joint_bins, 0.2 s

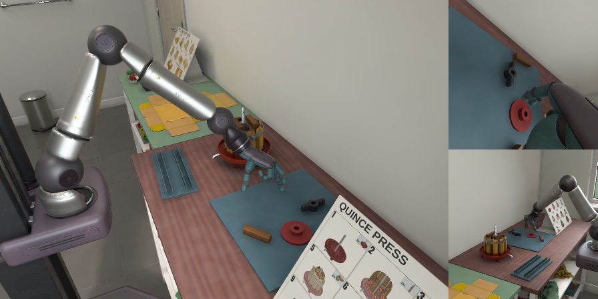R joints -23 38 -42 101 -2 16 15, 584 -149 117, -11 -27 -96, 92 -40 0, 96, tips 15 -9 124, 23 103 125, 6 103 126, -10 40 66, -22 39 59. Torso joints 656. Base. Camera 210 -824 736, 30 79 -53, 92 -39 -5

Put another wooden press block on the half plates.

123 146 109 127 135 142 153 255 128 128 128 128 128 128 128 128 128 128 128 128 128 128 128 128 128 128 128
